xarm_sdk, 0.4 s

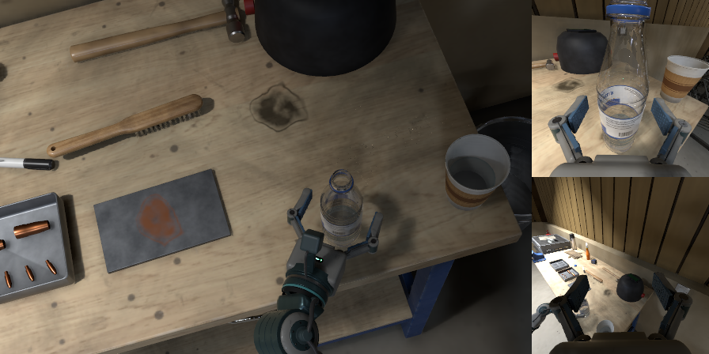R 399 -347 539, 95 31 -7, 32 -94 11, 96. L 569 -86 80, 50 -85 -15, -86 -50 1, 96. Camera 258 172 1066, 38 -18 -91, -60 -80 -10
right.set_servo_cartesian([398.8, -347.2, 539.3, 123.4, -82.6, 75.2])
right.set_gripper_position(850)
left.set_servo_cartesian([568.7, -86.1, 80.5, 178.0, -81.2, -57.8])
left.set_gripper_position(850)

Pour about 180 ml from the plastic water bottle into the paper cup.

right.set_servo_cartesian([399.0, -347.1, 539.4, 122.9, -82.6, 75.7])
left.set_servo_cartesian([543.7, -44.0, 85.6, 178.8, -81.2, -58.6])
